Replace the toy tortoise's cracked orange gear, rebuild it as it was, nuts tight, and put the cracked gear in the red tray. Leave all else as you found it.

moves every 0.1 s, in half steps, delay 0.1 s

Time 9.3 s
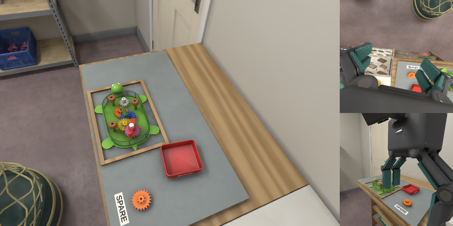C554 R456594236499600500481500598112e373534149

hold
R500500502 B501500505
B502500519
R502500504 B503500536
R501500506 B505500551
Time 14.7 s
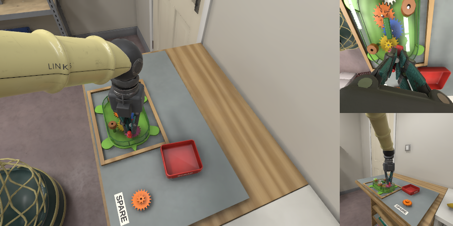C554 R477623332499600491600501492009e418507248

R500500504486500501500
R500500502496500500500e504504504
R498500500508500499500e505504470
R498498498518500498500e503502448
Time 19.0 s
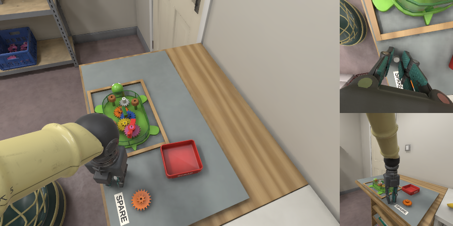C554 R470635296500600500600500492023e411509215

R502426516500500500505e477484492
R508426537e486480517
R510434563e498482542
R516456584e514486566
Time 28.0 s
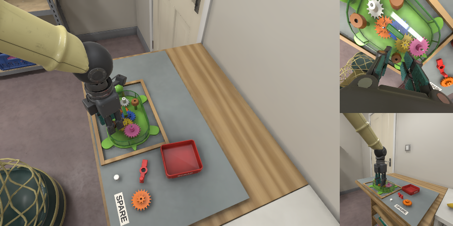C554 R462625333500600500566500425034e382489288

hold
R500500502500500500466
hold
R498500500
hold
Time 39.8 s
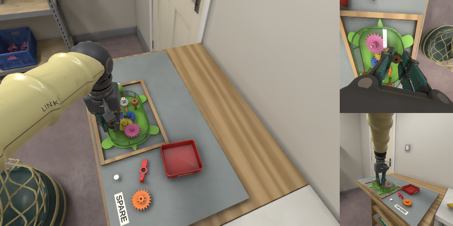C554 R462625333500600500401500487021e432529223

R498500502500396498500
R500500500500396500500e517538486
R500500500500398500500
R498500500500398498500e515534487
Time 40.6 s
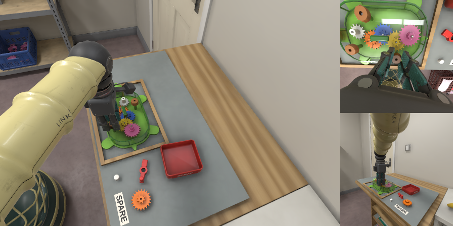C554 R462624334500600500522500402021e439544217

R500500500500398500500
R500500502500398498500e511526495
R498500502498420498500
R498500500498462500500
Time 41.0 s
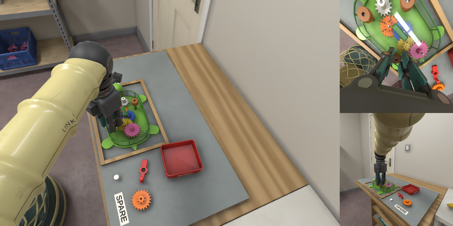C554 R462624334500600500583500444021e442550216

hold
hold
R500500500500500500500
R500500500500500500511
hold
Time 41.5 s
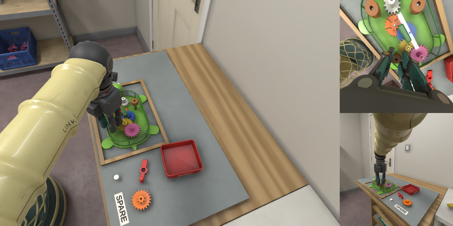C554 R462624334500600500588500452021e442551216

hold
hold
R498498502500512500500
R498498502500550500500e496490504
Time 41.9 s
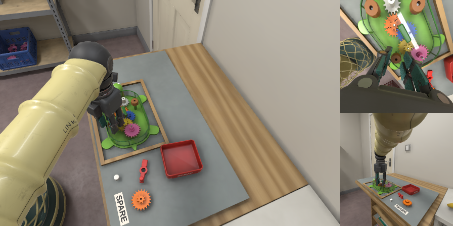C554 R462625333500600500588500452032e442551216

R498500500500586500500
R500500500500602500500e489476505
R500498502500606500500
R500498500500606500500e489472507
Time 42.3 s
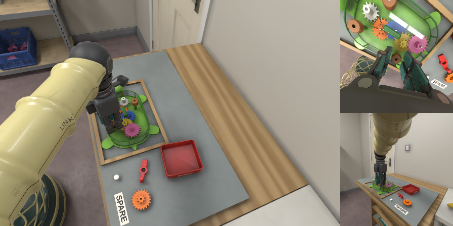C554 R462625334500600500550500413032e441547216

R498498500500606500500
R498500500500606500500e487470509
R500500502500606500500
R500498502502606500500e485468511
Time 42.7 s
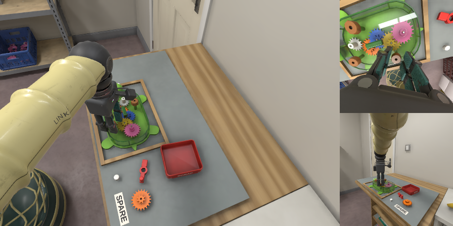C554 R462625333500600500472500404032e438541218

R500498500500606500500
R500498500500606500500e483466514
R500498502500606500500
R498498500500606500500e478462516
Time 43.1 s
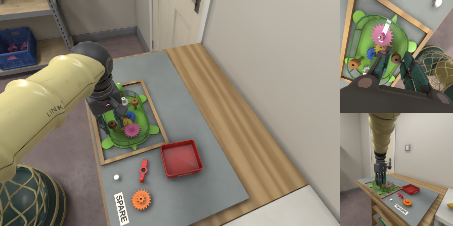C554 R462625334500600500411500454032e434533221

R498498500500606500500
R498500500500606500500e476458522
R500498502500606500500
R500500500502606500500e469454529
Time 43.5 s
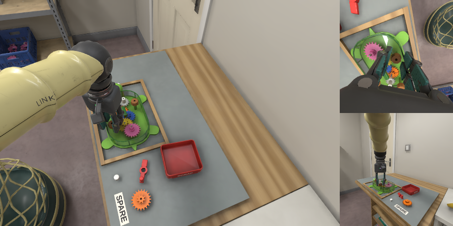C554 R462625333500600500405500532032e429524225

R500498500500606500500e467454531
R498498500500606500500
R500498502500606500500e462450541
R498498502500606500500
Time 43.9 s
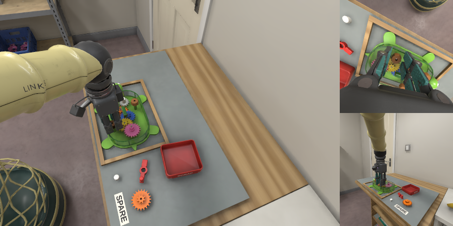C554 R462625333500600500458500591032e422514233

R500500500502606500500e459452548
R500500500502606500500
R500498500500606500500e454456558
R498498502500606500500
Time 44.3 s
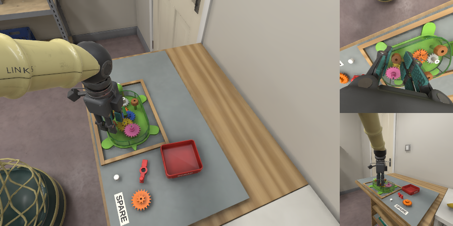C554 R462625334500600500527500596032e413503243

R498500502500606500500e449460567
R500498500500606500500
R500500500500606500500
R500498500500606500500e447474575
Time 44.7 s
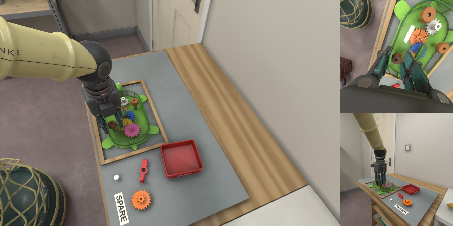C554 R462625333500600500593500537032e401494258

R498498500500604500500
R500500500502604500500e448484577
R500500500500596500500
R500498500500556500500
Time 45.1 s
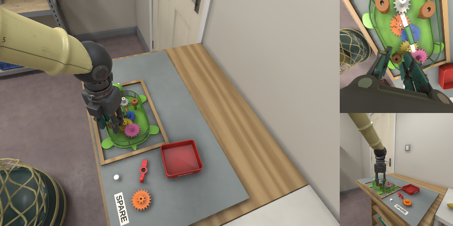C554 R462625333500600500595500469032e390489275

R500498500500518500500e493498509
R500500498
hold
R498500504500498500468
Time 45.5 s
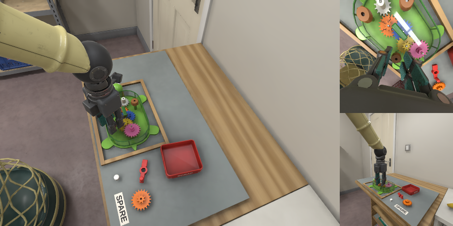C554 R462624333500600500578500437032e386488281

hold
hold
R500500500
R500500500500490500500
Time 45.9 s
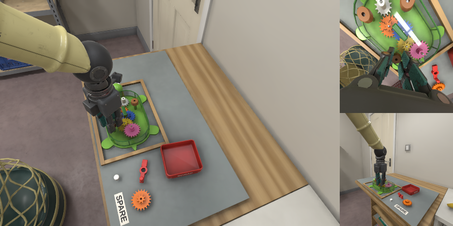C554 R462624334500600500578500438022e386489281

R500500500498452500500
R498500500498412498500e543510434
R498500500500396498500
R500500500500394500500
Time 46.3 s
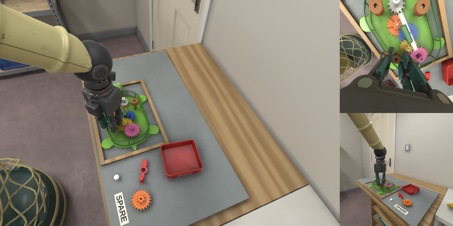C554 R462624334500600499595500468022e391489273

R500500500500394500500e558528419
R498500500500394500500
R498500500500394500500e558538423
R498500502500394500500
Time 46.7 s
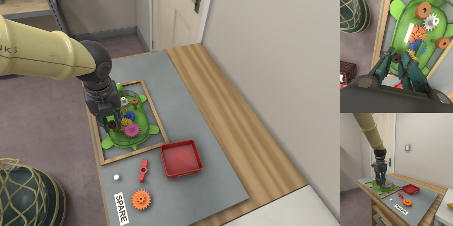C554 R462624333500600500588500547022e402495256

R498500502500394500500e555548431
R500500500500394500500
R500500500500394500500e550552443
R498500502498394500500
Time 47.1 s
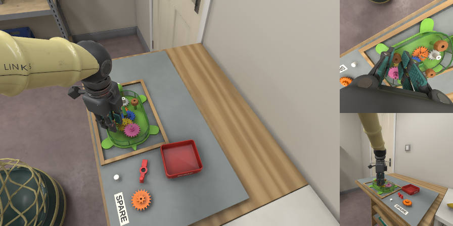C554 R462624334500600500537500593022e414504242

R498500500498394500500e543552454
R500500500498394500500
R500500500500394500500e538552461
R498500502498394500500
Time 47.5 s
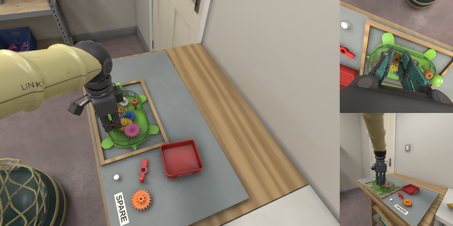C554 R462624333500600500449500586021e423515231

R498500502498394500500e531548471
R498500502500394500500
R500500500500394500500e526546476
R500500500500394498500
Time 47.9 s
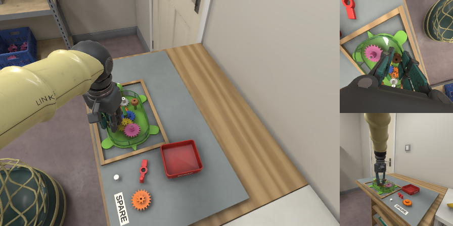C554 R462624334500600500403500523021e430526224

R498500502500394498500e522540482
R498500502498394498500
R500500500498394498500e519538486
R500500500500394500500
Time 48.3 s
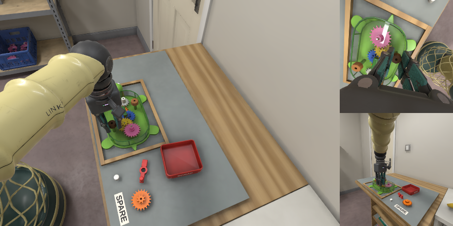C554 R462624334500600500416500446021e435534221

R500500500500394500500e517536488
R498500502500394500500
R498500502500394500500e515532491
R498500502500394500500
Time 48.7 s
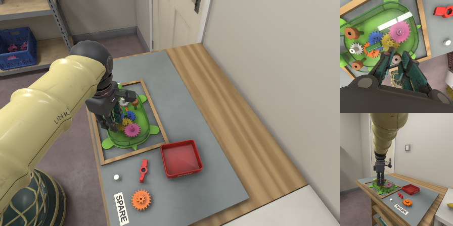C554 R462624334500600500481500402021e438542218

R500500500500394500500e511528491
R500500500500394498500e513532495
R500500502500396498500
R500498502500404500500e509522495
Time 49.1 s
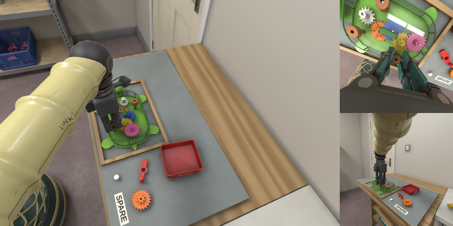C554 R462624334500600500549500413021e441549216

R500494500500442500500
R498490500500480500500
hold
R498496502
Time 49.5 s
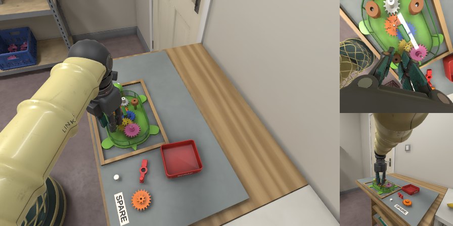C554 R462623334500600500588500452021e442551215

hold
hold
hold
R500492500
R502482500500504500500
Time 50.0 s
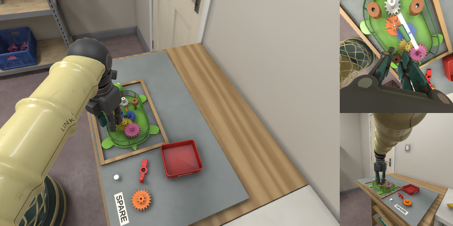C554 R462623334500600500588500452021e442551215

R512474503500530500500
R524472504500560500500e495482512
R540482506500580500500e496484516
R552494507500590500500e498482522
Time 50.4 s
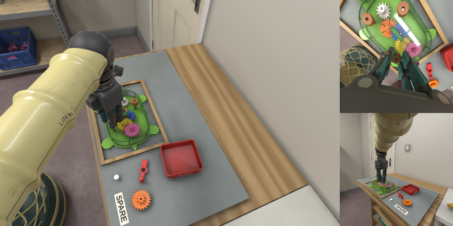C554 R465618334500600500575500433021e441548216

R559498510500594500500e499480526
R559498510500596500500e499482528
R558498508500596498500e497482528
R558498508500596498500e497482530
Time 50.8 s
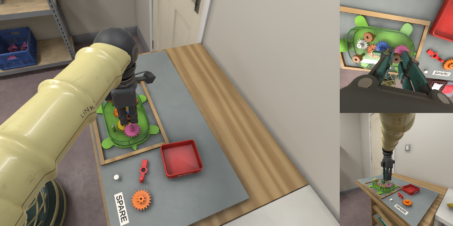C554 R477617336499600500513500401021e441544222

R558498508500596498500e499482532
R557500510500596498500e501482536
R559500510500594498500e498482538
R557500510500594500500e498484540
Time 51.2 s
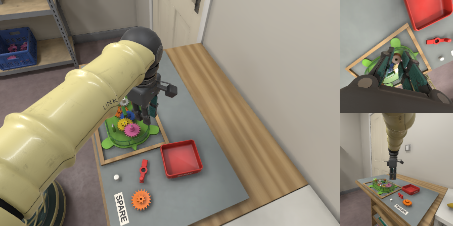C554 R490617337500600500444500417021e441541229

R558500508500596500500e500488540
R558502508500596498500e500488542
R555510509500596498500e500490544
R553518509500596498500e502494544
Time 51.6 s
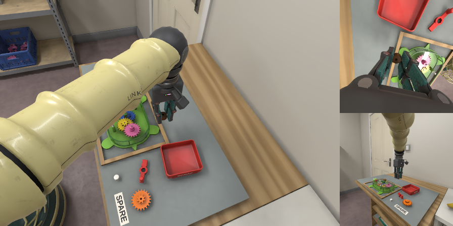C554 R503617339499600500403499476021e441538238

R546530506500594498500e502498540
R534544505500590500500e503502536
R518556502500570500500e506508525
R508560501500544498500
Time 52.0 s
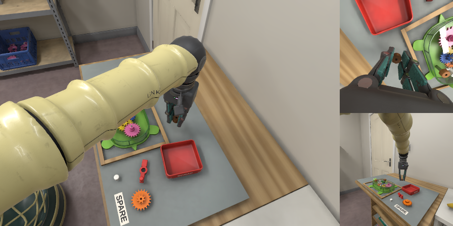C554 R513624341499600500411500545021e442538248

R500550500500520498500
R498534500
R498516502
hold
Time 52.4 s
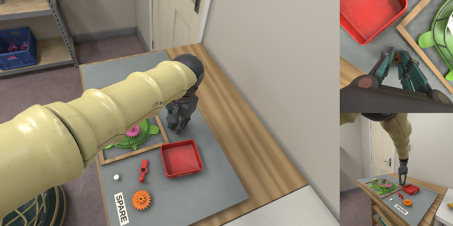C554 R514634341500600499422500562021e443540250

hold
hold
R500500500502500500510
hold
R500498500500500500500
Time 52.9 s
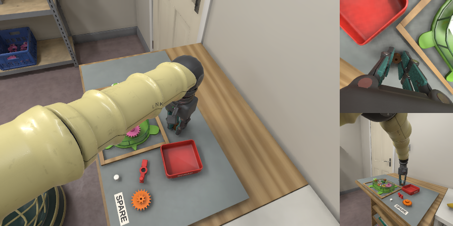C554 R514635341500600500422500562021e443540250

hold
R498496502
R498486500
R500474500
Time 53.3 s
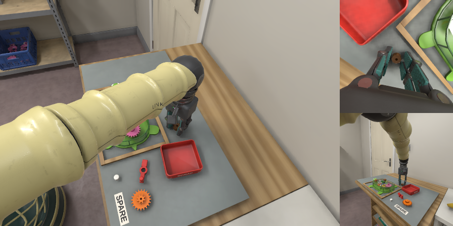C554 R514635341500600500422500562032e443540250

R498462500
R498458502500506500500
R498458502500530500500e488480503
R494460503500558500500e483472510
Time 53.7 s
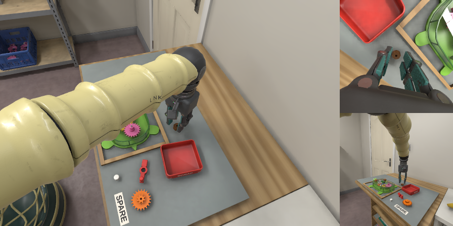C554 R514628341500600500423500564032e441537250

R485462507500578500500e476462518
R475464512500588500500e470452523
R466470515500592502500e465450527
R462476518500594500500e463450529
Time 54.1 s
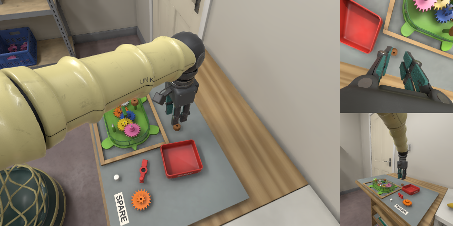C554 R511620342500600500467500594032e436529253

R460484518500594500500
R458490518500592500500
R456494520500592502500
R456496522502592500500e456456542
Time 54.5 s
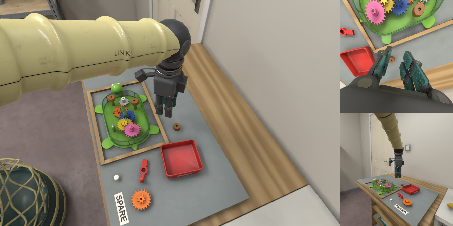C554 R502616346500600500536500593032e427518260

R456498520502592500500e456458542
R456500518500592502500e451458550
R456498520500592502500e446460557
R456498522500592500500e442462561
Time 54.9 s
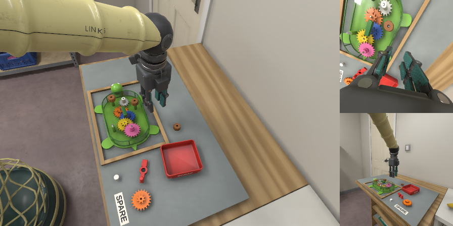C554 R493616350500600500588500548032e417508270

R456498520500592500500e440466562
R456500520500594500503e438470564
R458506518500592500500
R462508516500588500500
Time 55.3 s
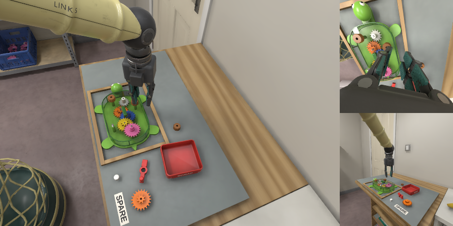C554 R483616354500600500598500479034e404500284

R473514513500574500500e440490581
R485518507500556500500e446500581
R494514503500532500500e467504553
Re488502519
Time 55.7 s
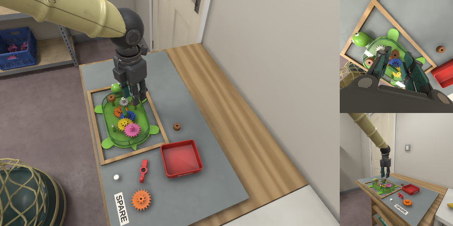C554 R477619357500600500571500430035e391498301

hold
hold
hold
R498516502e496506518
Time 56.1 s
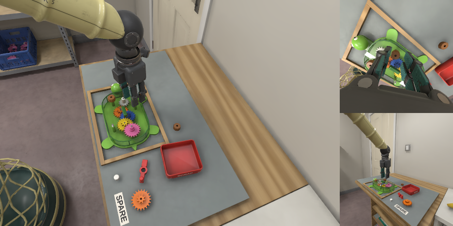C554 R477620357500600500568500426035e389498304

R498530500e493512533
R498528502e496512526
R498514502e499506510
R500504498e500502502
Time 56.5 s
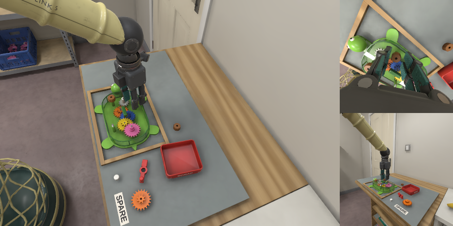C554 R476624358500600500568500427035e388500308

R500502498
hold
R500500500500500500465
hold
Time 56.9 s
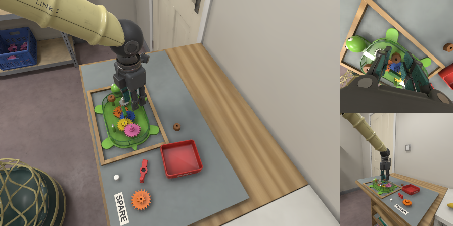C554 R476625357500600500568500427035e388500308

hold
hold
hold
hold
R498500500500456500500
